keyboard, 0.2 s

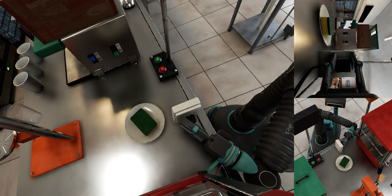R 31 487 125, -77 -2 64, -1 -100 -5, 39. Camera 1521, -18 89 42, 98 20 0

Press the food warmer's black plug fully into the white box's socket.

> a2 w4 x9
